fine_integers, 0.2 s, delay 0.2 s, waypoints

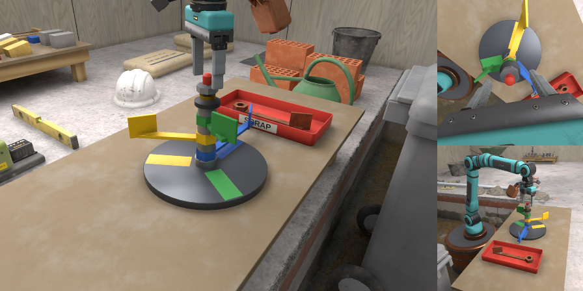R 750 -152 421, 0 0 -100, 92 -39 0, 80. Base. Camera 346 300 618, 55 -67 -50, -76 -65 3
74968,-15198,42105,-26217,-17284,34,7952,0,0,0

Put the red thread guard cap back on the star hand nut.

73593,-14974,46234,-26181,-17359,27,7952,-10,-14,-1
